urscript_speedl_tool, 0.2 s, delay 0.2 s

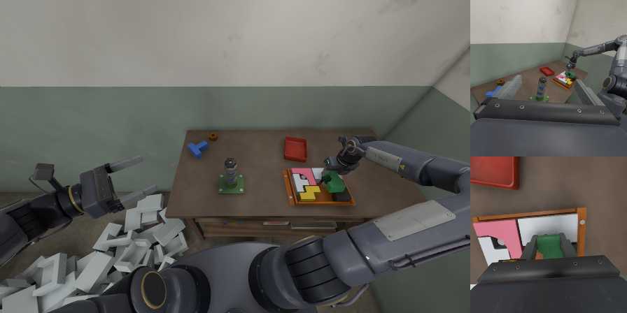R 429 635 421, 0 99 15, 100 0 0, 43. L -230 352 235, 80 13 59, 60 -10 -79, 110. Camera 700, 0 77 63, 100 0 0

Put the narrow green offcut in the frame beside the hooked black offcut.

speedl(in_tool([0.016, -0.003, 0.005, 0.00, 0.15, 0.00]), a=5) # right
rq_move(161) # right
speedl(in_tool([0.000, 0.000, 0.000, 0.00, 0.00, 0.00]), a=5) # left
rq_move(0) # left
